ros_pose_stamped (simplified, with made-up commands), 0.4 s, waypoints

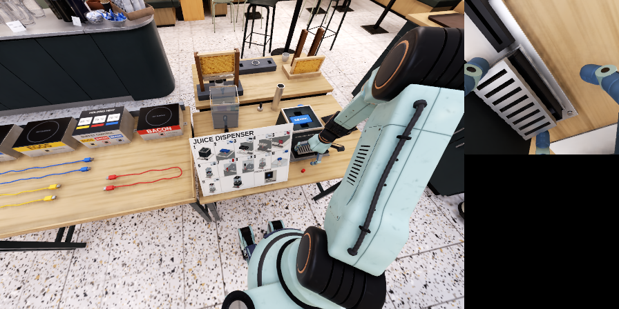R 371 -269 56, 10 -2 -99, -45 89 -6, 107, tips 0 -68 146, 46 27 147, -54 33 146. Base. Camera 40 197 739, 50 -10 -86, -19 -98 0
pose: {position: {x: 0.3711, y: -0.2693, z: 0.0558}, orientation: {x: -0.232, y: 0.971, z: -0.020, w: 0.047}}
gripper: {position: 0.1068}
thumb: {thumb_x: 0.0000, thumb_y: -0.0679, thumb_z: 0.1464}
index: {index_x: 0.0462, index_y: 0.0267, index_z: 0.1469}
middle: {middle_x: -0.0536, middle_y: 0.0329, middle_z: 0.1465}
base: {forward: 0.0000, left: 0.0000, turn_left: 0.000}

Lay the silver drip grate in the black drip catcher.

pose: {position: {x: 0.3720, y: -0.2650, z: 0.0530}, orientation: {x: -0.235, y: 0.970, z: -0.031, w: 0.053}}
gripper: {position: 0.0855}
thumb: {thumb_x: 0.0000, thumb_y: -0.0567, thumb_z: 0.1475}
index: {index_x: 0.0378, index_y: 0.0218, index_z: 0.1463}
middle: {middle_x: -0.0421, middle_y: 0.0218, middle_z: 0.1465}
base: {forward: 0.0001, left: -0.0002, turn_left: 0.000}
